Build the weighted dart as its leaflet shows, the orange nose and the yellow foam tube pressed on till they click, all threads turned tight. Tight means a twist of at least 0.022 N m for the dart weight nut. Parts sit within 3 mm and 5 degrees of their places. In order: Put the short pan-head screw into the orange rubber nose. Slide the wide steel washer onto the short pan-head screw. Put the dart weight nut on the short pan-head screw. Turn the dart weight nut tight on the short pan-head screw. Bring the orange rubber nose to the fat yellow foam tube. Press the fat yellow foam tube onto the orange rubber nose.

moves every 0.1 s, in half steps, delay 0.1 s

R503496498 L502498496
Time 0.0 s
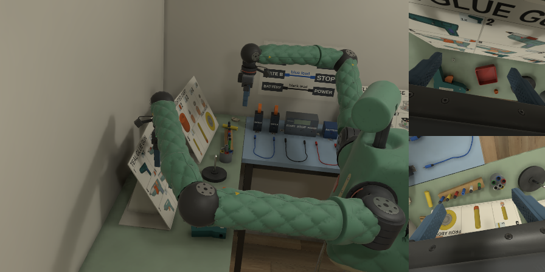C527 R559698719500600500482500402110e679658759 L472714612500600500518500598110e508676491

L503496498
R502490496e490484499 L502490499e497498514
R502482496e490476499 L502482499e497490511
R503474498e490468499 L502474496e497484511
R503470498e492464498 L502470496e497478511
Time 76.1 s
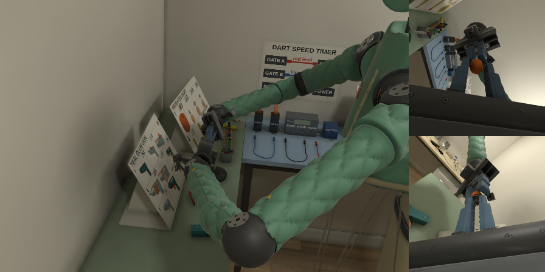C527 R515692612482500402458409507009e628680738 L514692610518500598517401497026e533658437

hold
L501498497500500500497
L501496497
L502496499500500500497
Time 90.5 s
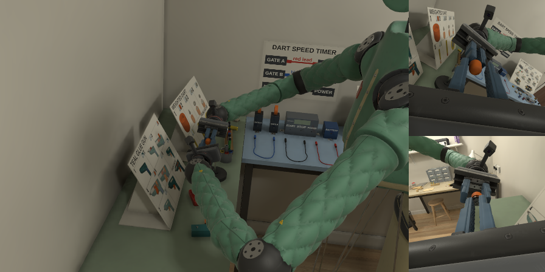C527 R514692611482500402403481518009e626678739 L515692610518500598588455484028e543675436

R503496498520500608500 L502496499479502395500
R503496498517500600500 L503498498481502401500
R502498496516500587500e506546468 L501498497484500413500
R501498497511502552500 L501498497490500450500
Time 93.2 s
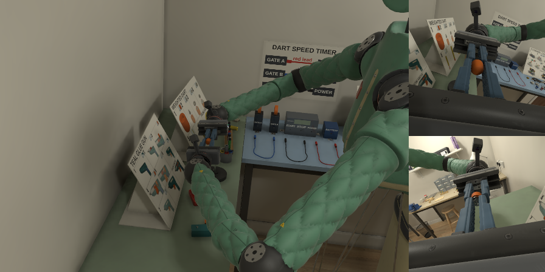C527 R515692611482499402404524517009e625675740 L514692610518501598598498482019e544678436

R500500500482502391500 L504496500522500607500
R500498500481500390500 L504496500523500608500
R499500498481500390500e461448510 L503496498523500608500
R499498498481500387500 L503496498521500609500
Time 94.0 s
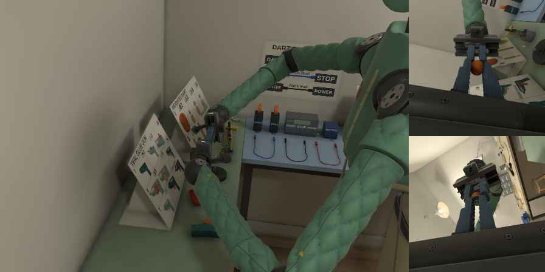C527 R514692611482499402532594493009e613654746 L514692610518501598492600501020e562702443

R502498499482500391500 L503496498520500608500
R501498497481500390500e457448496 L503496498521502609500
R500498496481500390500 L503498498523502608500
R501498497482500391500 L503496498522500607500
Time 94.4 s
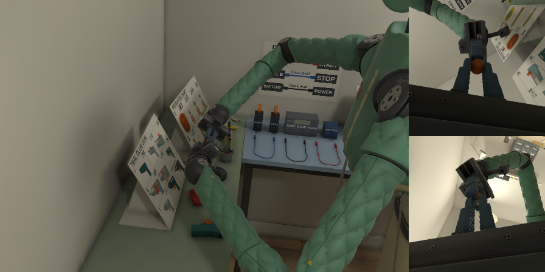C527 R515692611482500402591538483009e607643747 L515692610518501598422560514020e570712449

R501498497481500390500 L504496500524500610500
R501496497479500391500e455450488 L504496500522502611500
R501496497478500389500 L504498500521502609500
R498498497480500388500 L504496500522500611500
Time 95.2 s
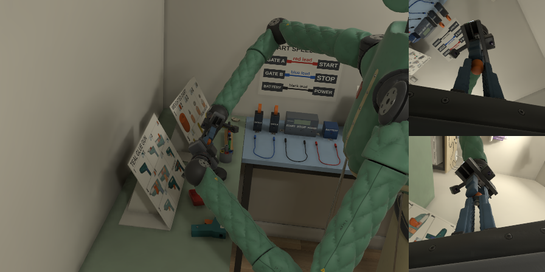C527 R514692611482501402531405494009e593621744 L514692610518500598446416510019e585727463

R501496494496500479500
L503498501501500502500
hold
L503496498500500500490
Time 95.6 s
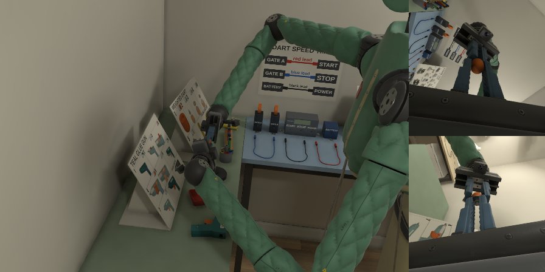C527 R514692611482500402507400498009e591618743 L515692610518500598466406506019e586728465

L503496498500500500490
R501498494499500503522 L502496499500500500490
R502498496 L503498501
hold
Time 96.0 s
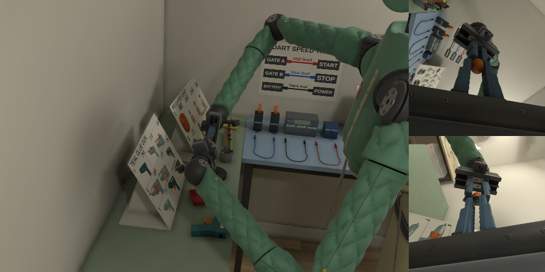C527 R514692611482500402508400499009e591618743 L515692609518500598467406506019e586728465

hold
R504498502
R508498528
R514498557502500503500e540502522 L503498501500500496500
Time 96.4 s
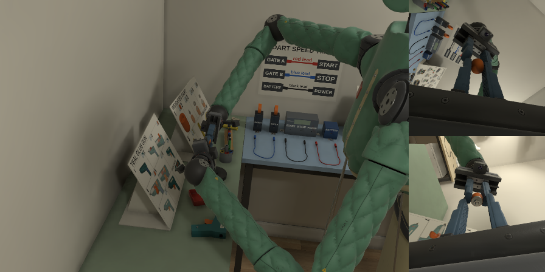C527 R514692611482500402508400499031e591618743 L515692610518500598467406506019e586728465

R519504587510500515500e566508534 L508504521496500474500
R523510606520498528500e580508537 L513512544492500449500
R525518616530496540500 L513516555486500424500
R524522617538494549500e578486531 L511518559481500406500
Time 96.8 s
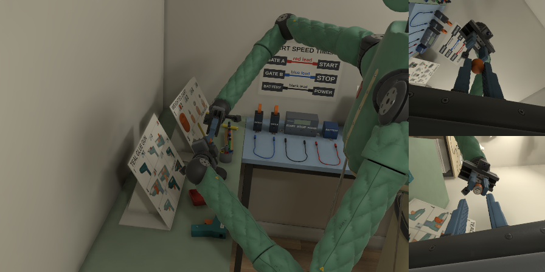C527 R518694629482505402519402492031e606619751 L516694615518500598449414509019e584728468

R521526614543490551500e570482525 L512518556481500397500
R521528614545486550500e565482521 L512518556481500397500
R523528613544482548500e565494518 L513518555479500398500
R524528615544480548500 L514518557480500399500
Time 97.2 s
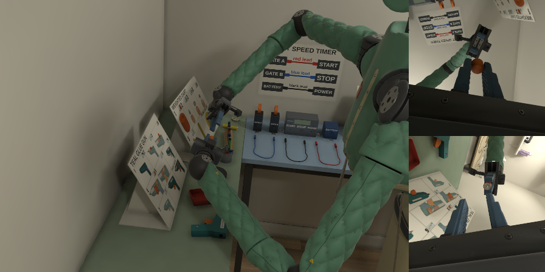C527 R523700655483528405554422468031e625615757 L518698628519500598405474518019e578727473

R524530619546476547500 L515518559481498397500
R523530617545472545500 L514516560481498397500
R523534617545468543500e536504506 L513520558480500395500e468488543
R523534613543466539500 L513518558480500399500
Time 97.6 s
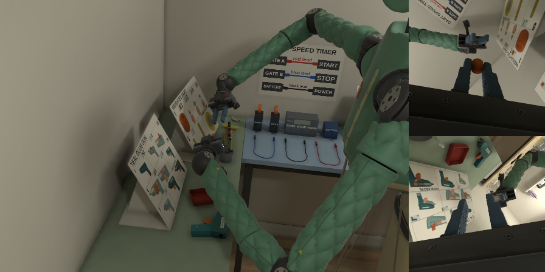C527 R527707681484551416582460460031e640613760 L521703642518500598415550516019e571725478

R525534616542462537500 L515518559480500399500
R524532615541460536500 L513516555482500403500
R524534615542458533500 L513516551485500420500
R523536613542456530500 L510512543490500445500
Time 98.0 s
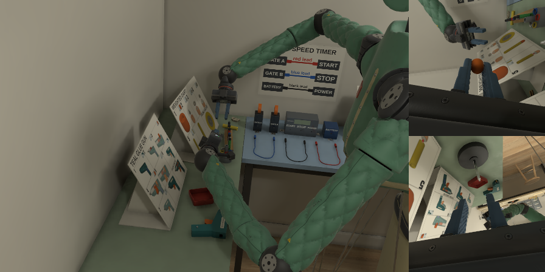C527 R532715707487571431598497479031e649614762 L523707655518500598474596505019e565722486

R523536613540454527500e496498500 L508506524494500471500
R523538617539450525500e490498499
R522538616540448522500e486498500
R523540613540446520500
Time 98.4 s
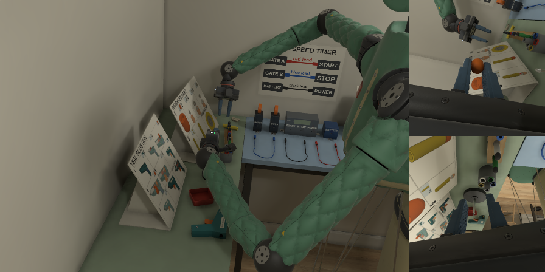C527 R537724733491587451597519516031e653614762 L524710662518500598500600500019e562721490

R524544615540444515500
R523546613538444512500
R523550613538442507500
R523554608535442504500
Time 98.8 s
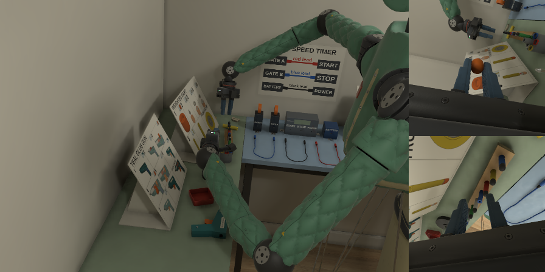C527 R542734759495597474579520558031e653614762 L524710661518500598500600500019e561721490

R519562603532444502500e445510494
R518568593526448500500
R512568565517464501500e444536493
R508566540510480501500e450544491
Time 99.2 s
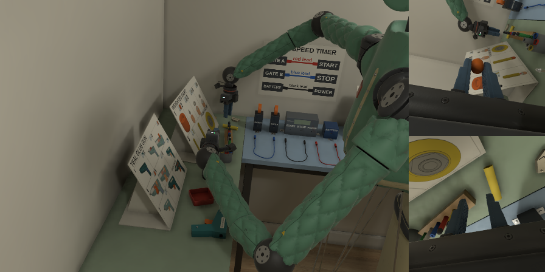C527 R546748782499600495548504587031e646616761 L524710662518500598500600500019e562720490

R505540516504490500500
hold
hold
hold
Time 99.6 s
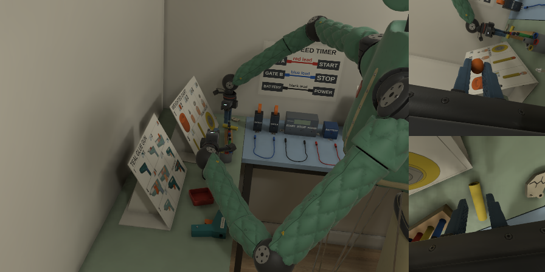C527 R547758788500600499539500592031e642621760 L524710662518500598500600500019e562721490

hold
hold
hold
hold
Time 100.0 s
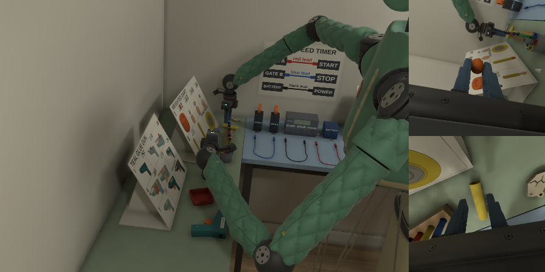C527 R547757788500600500539500592031e642621760 L525710661518500598500600500019e562721490

R502494496
hold
hold
hold
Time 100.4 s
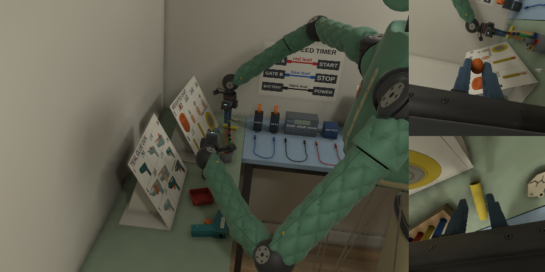C527 R547757788500600500539500592031e642621760 L524710662518500598500600500019e562721490

R503510498
R505524497
R505530497
R505528497
R504522495
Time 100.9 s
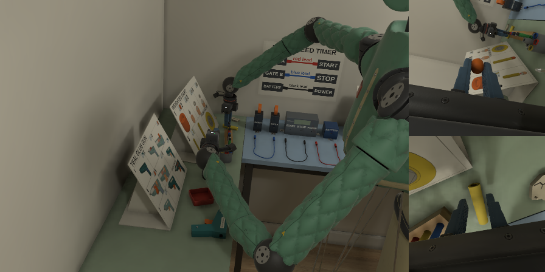C527 R547762788500600500539500592031e640623760 L524710662518500598500600500019e562721490

R504516495
R502506499
R502498499
hold
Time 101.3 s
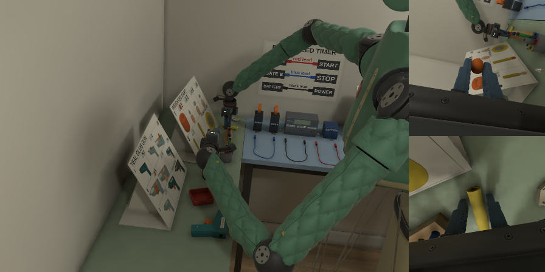C527 R548767788500600500539500592031e638625759 L524710662518500598500600500019e562721490

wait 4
R503494498
hold
hold
hold
R502496496501500502497
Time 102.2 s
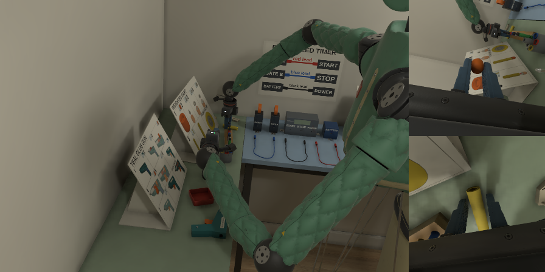C527 R548767788500600500539500592031e638625759 L524710662518500598500600500019e562721490

hold
hold
R502494499500500500497
hold
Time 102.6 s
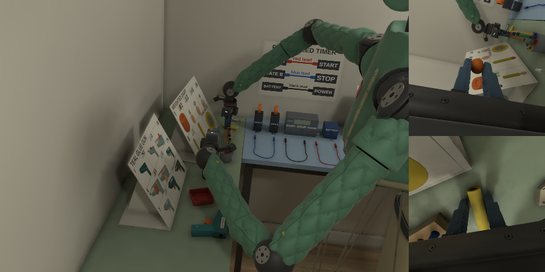C527 R548767787499600500539500592025e639625759 L524710662518500598500600500019e562721490

R501496497500500500497
hold
R503494498502500499497
R503494498
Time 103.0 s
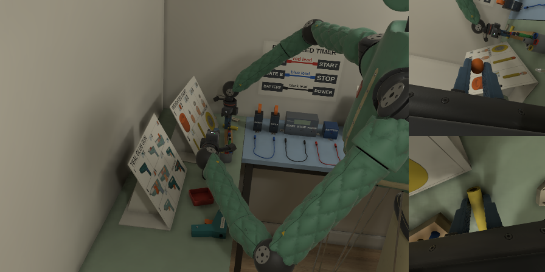C527 R548767787499600500539500592019e638625759 L524710662518500598500600500019e562721490

R502496496500500500497
hold
R502494499
R502476499
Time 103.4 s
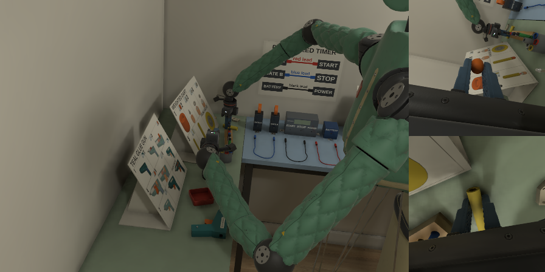C527 R548767787500600500539500592018e638625759 L524710662518500598500600500019e562721490

R502446496
R500416486500488500500
R495396470500472500500
R494392452500460500500e529468505
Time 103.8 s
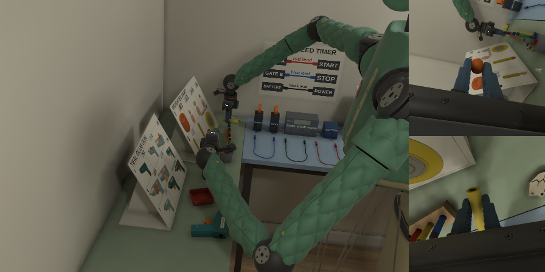C527 R547754786499600500533500594018e644621761 L524710662518500598500600500019e562721490

R491400433500452500500
R486414417500450500500
R481426406499450498500
R481434397499450498500
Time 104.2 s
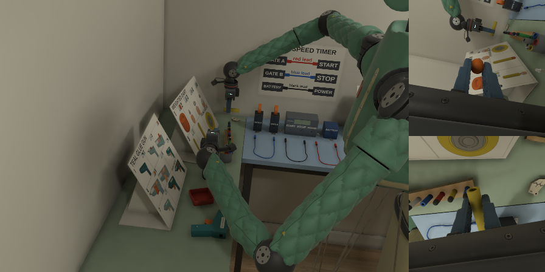C527 R545734771499600500499500600018e655615762 L525710661518500598500600500019e562721490

R479444391499448498500
R482452388500448500500
R480454385500450500500e462490500
R482462384499450498500e454488498
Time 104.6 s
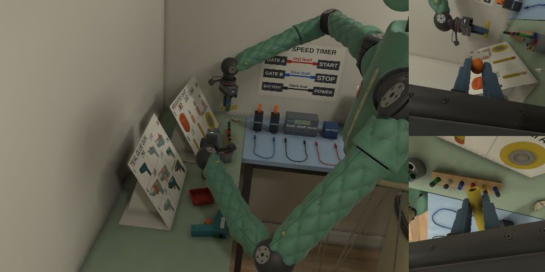C527 R541723748499600500461499592018e656614762 L524710662518500598500600500019e562721490

R477464380497448499500e444490497
R480470381497450499500e440494495
R480474381500450500500e432494493
R480478381500448500500e425494490
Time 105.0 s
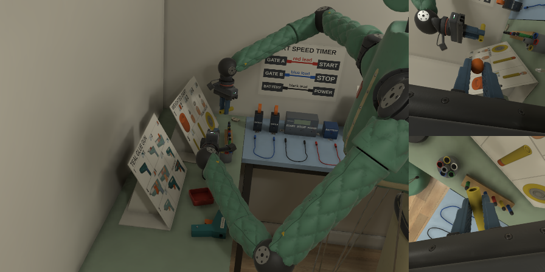C527 R536716723500600500430500571018e648611761 L524710661518500598500600500019e561721490

R479478379500448500500e419492487
R481482378500450500500e412492484
R482484380499450498500e407494480
R481486382499456498500e405494476
